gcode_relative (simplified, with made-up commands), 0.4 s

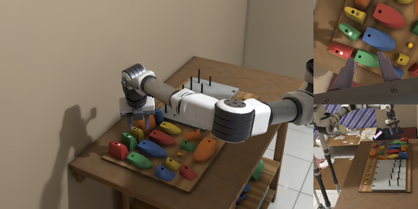R 787 141 151, 13 -20 -97, -84 -55 0, 44. Base. Camera 199 1065 928, 41 -74 -54, -89 -46 -4

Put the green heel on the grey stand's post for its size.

G91 G1 X54.7 Y-26.5 Z-39.4 A-2.7 B-1.8 C29.0 S44.3
